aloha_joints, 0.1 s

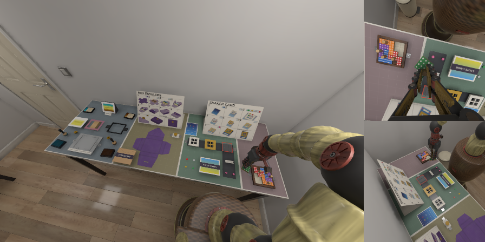R joints 25 -11 42 115 2 33 -42, 376 -151 158, 1 2 -100, -26 96 1, 11. Torso joints 297. Base. Camera 49 204 922, 61 11 -78, 18 -98 0
[0.429, -0.192, 0.740, 2.004, 0.036, 0.583, -0.726, 0.09, 0.297, 0.000, 0.000, 0.000]

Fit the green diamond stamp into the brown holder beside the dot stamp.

[0.579, -0.145, 0.742, 1.960, 0.004, 0.579, -1.032, 0.00, 0.297, 0.000, 0.000, 0.000]
